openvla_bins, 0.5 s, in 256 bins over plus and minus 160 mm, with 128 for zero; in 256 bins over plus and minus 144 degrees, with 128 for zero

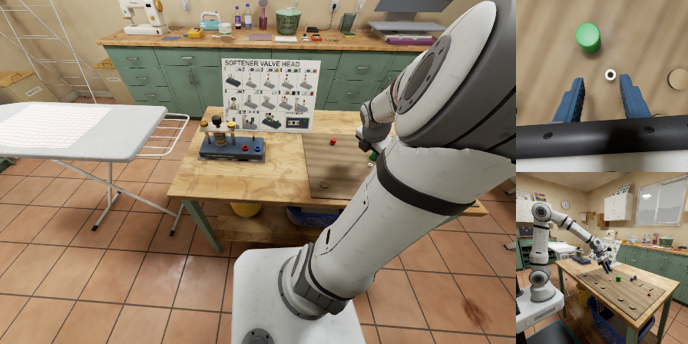R 418 -69 630, 46 40 80, 40 71 -58, 40. Base. Camera 527, 0 -63 -77

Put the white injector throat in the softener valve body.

141 132 129 128 129 129 92 128 128 128
